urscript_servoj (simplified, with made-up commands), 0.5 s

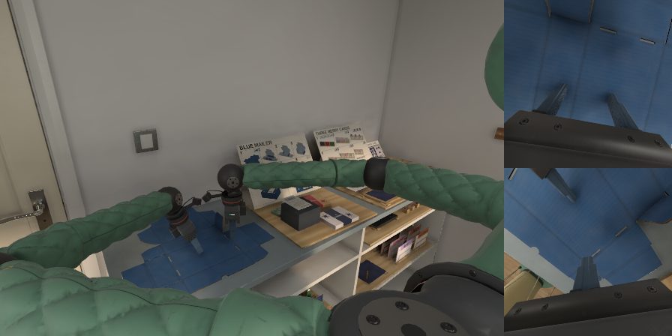R joints 80 14 -85 91 80 -92 7, 759 141 73, 1 0 -100, 94 -35 1, 0. L joints 83 51 -95 94 98 -64 -40, 837 259 17, 6 -34 -94, -98 -18 0, 75. Torso joints 658. Base. Camera 5 413 604, 85 -39 -34, -42 -91 -1
right: servoj([1.4014, 0.2478, -1.4865, 1.5955, 1.3902, -1.6075, 0.1242])
right: rq_move(255)
left: servoj([1.4504, 0.8929, -1.6596, 1.6446, 1.7040, -1.1103, -0.7042])
left: rq_move(82)
set_torso([0.658])
set_base([0.000, 0.000, 0.0000])

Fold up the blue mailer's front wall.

right: servoj([1.3670, 0.2504, -1.5473, 1.7929, 1.3709, -1.5842, -0.1745])
left: servoj([1.4386, 0.8879, -1.6669, 1.6380, 1.6938, -1.0984, -0.7065])
left: rq_move(81)
set_base([0.000, 0.000, 0.0003])
